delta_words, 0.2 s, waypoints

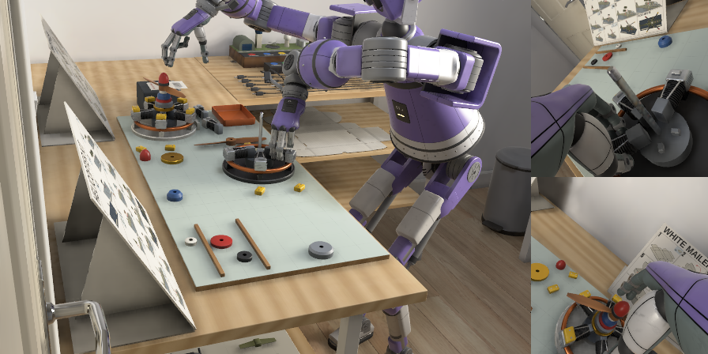R -187 462 1707, 0 100 0, -88 0 -47, 92, tips 15 -6 125, 24 100 126, 6 103 125, -10 40 66. L 69 612 1443, -2 100 -2, 23 2 97, 21, tips 15 -28 124, 24 -63 126, 6 -64 125, -10 -43 56. Base. Camera 675, 2 43 90, 100 -6 0

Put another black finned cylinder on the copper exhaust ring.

R right 11 down 14 away 39 cw 1 close 20t500511500i500488500m500488500r500500500 L away 1 tipaway 0 open 1t500500500i500499500m500498500r500501500 B500500500
